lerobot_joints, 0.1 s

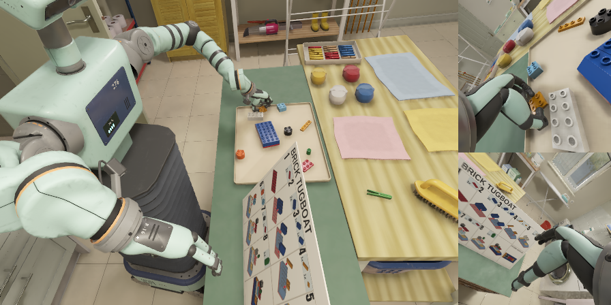R joints 17 129 -4 119 122 -55 49, 429 -361 352, -1 0 -100, 100 0 -1, 81, tips 13 -10 103, 18 89 104, 3 90 105. L joints 24 76 -45 112 48 -79 115, 434 413 8, 0 0 -100, -81 -59 0, 16, tips 14 -19 91, 14 -58 92, 5 -37 59. Torso joints 260. Base. Camera 570 -483 748, -23 64 -74, 97 22 -11
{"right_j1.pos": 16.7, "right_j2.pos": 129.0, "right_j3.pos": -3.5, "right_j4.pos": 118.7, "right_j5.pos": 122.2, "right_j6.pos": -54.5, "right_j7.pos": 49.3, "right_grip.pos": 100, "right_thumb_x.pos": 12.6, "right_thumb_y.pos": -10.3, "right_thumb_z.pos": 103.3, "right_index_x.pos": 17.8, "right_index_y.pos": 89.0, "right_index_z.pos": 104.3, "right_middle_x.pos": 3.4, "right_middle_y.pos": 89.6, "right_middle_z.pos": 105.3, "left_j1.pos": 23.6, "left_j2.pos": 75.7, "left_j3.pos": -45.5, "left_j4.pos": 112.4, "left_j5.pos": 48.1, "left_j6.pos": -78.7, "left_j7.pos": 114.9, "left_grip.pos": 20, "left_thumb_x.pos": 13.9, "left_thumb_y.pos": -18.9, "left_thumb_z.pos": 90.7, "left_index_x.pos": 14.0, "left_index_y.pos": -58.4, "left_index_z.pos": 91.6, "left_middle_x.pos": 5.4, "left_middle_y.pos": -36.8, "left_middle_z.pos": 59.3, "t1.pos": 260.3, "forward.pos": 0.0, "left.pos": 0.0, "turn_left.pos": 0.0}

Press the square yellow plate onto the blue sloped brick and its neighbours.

{"right_j1.pos": 16.9, "right_j2.pos": 129.0, "right_j3.pos": -3.7, "right_j4.pos": 118.8, "right_j5.pos": 122.2, "right_j6.pos": -54.6, "right_j7.pos": 49.3, "right_grip.pos": 100, "right_thumb_x.pos": 12.6, "right_thumb_y.pos": -10.3, "right_thumb_z.pos": 103.3, "right_index_x.pos": 17.8, "right_index_y.pos": 89.0, "right_index_z.pos": 104.3, "right_middle_x.pos": 3.4, "right_middle_y.pos": 89.6, "right_middle_z.pos": 105.3, "left_j1.pos": 24.1, "left_j2.pos": 77.5, "left_j3.pos": -44.4, "left_j4.pos": 114.5, "left_j5.pos": 50.2, "left_j6.pos": -79.2, "left_j7.pos": 114.6, "left_grip.pos": 2, "left_thumb_x.pos": 13.9, "left_thumb_y.pos": -24.8, "left_thumb_z.pos": 88.7, "left_index_x.pos": 15.0, "left_index_y.pos": -50.9, "left_index_z.pos": 88.6, "left_middle_x.pos": 5.4, "left_middle_y.pos": -36.8, "left_middle_z.pos": 57.2, "t1.pos": 260.3, "forward.pos": 0.1, "left.pos": 0.1, "turn_left.pos": 0.0}
